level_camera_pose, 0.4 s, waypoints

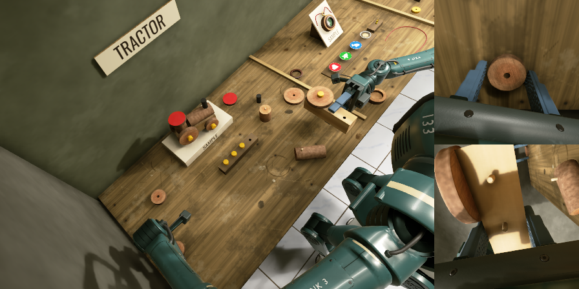R 228 687 458, -75 1 -67, 1 100 0, 47. L -250 813 116, -1 100 -1, 55 0 -83, 55. Base. Camera 827, -14 86 49, 99 16 0
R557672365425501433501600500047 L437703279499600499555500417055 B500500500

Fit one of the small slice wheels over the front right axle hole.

R557672365425500433501600500037 L437702279499600499555500417040
